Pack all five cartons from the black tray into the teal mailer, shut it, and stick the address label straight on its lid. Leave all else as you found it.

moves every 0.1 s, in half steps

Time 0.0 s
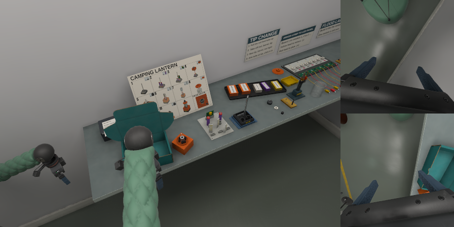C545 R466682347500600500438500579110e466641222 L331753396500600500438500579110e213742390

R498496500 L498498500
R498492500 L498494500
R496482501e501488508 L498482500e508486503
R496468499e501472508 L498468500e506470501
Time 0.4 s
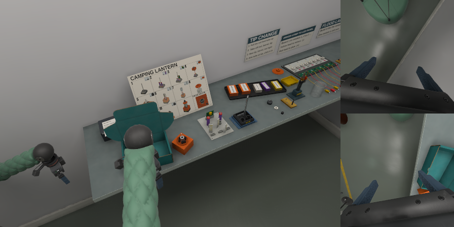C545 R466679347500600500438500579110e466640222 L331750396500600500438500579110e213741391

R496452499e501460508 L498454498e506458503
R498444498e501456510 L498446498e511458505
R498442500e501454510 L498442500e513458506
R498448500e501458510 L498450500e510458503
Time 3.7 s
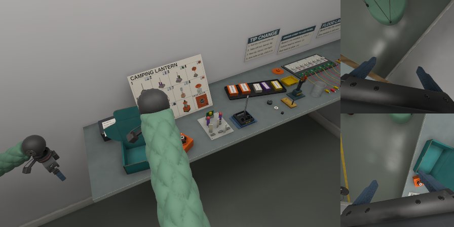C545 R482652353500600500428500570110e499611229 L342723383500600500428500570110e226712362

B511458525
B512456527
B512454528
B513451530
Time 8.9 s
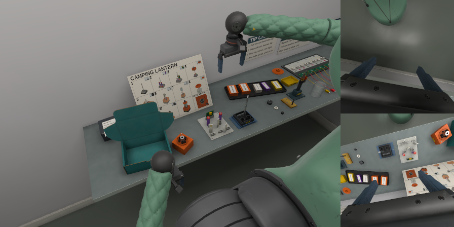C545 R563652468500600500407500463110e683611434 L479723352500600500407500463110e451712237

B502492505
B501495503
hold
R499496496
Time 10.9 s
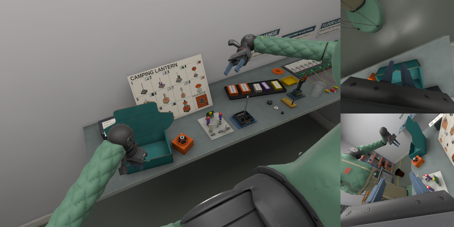C545 R563660470438525426455567560065e693631428 L448690364506600505405504532020e396656245

R496534543425574455500e537502477 L430478537504538497500
R496536549428572459500e537496477 L431488539504538497500
R497542555426576459500 L427492542504538499500
R500546559425578464500 L427496544504536499500
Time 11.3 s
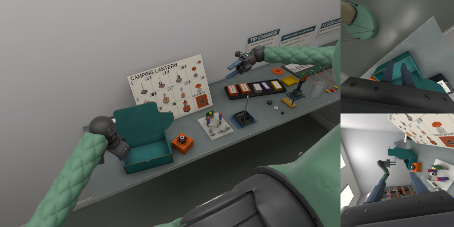C545 R562668481411515456505597523065e703629422 L433688372509599506418504557020e394652249

R502548560425580468500 L427496546506536499500
R506550562426582476500 L427496546506538499500
R508548563429584483500 L429498544504538499500
R515552565430588489500 L427498544504538499500
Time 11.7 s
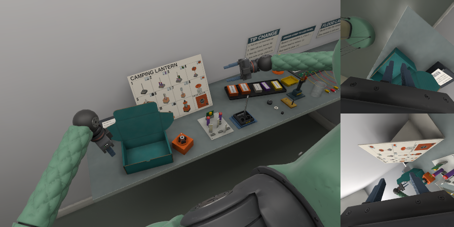C545 R563679495402522503519590461065e710627416 L418687382512599506437503577020e393651255

R517550564431588497500 L427498544504536497500
R522550562432590501500 L424496548506536497500
R526552557434590501500 L426498552506536499500
R529550551436590500500e466486531 L425498560504536499500
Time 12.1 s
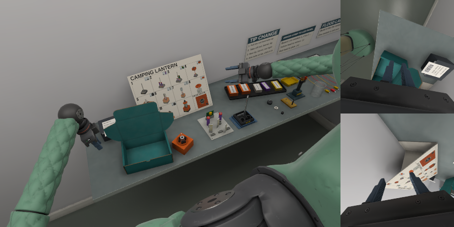C545 R568691508419536547480558421065e711624417 L402687393516599505459502591020e392652264

R532552546434592503500e454496536 L424496567504534499500
R534552540432590503500 L440496568504526501500
R535548534432588501500 L458496562502518502500
R533542524431582499500 L478496549
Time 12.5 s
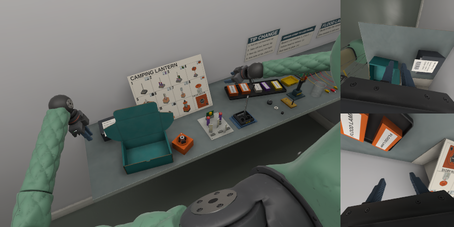C545 R575703518457564564428518433065e703623423 L389687407517598504478500598020e394653280

R534538514429578497500e422494551 L490496534
R531530508432572493500e416494552 L500496514
R527526503436564490500e414500548 L500496502
R520520499444554491500e419504541
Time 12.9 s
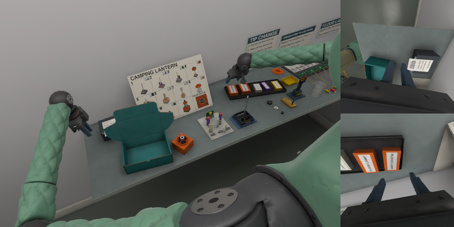C545 R582711520489591539403499476065e690622431 L387687412517598503479500598020e394654285

R516512498455542492500
R512506498471528494500
R508502497483514496500
hold
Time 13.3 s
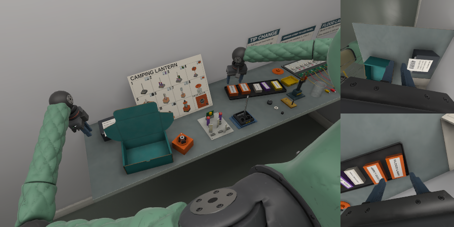C545 R585714520499598518400500498065e682622435 L387688412517599504479500598020e394654285

hold
hold
hold
R502498500
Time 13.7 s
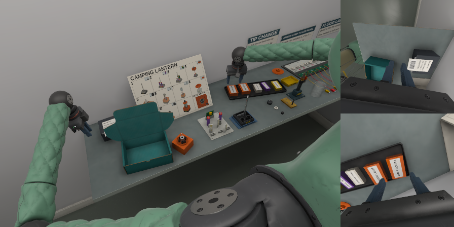C545 R585714520499598517400500498065e682622435 L387687412517599504479500598020e394654285

hold
L504496497
R504496497500502500500 L504494497
L503494496
hold
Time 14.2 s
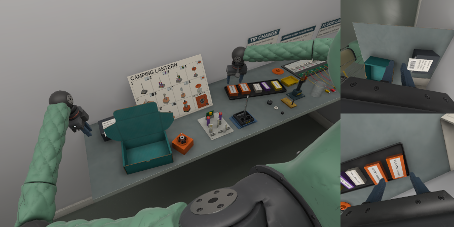C545 R585714520500598517400500499065e682622435 L388687412517599504479500598020e394653285

hold
hold
R502516500
R502536500
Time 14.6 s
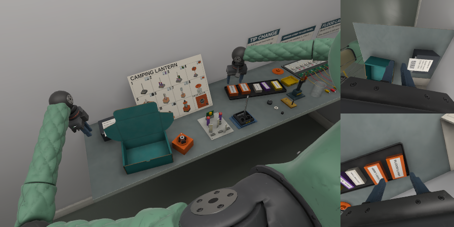C545 R585715520500598517400500499065e682623435 L388687412517599504479500598020e394653285

R502548498
R502546500 L502496500
R502540498
R502534498
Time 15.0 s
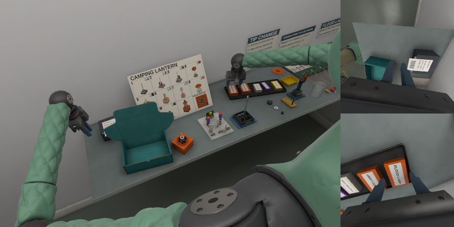C545 R585725520500599517400500499065e679628435 L388687412517599504479500598020e394653285

R502528498e471514508
R502524498e471514508
R502512500
hold
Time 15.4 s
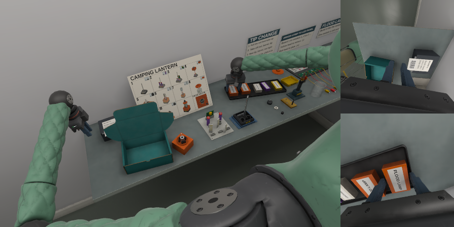C545 R585730520500598517400500499065e678629435 L388687412517599504479500598020e394653285

hold
R502496498500500500497
hold
hold
R502498500500500500497
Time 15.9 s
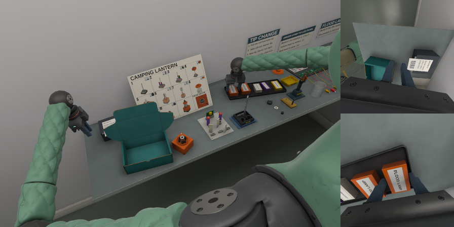C545 R585730520500599517400500499062e678629435 L388687412517599504479500598020e394653285

hold
R502498498500500500497
hold
R502496498500500500497
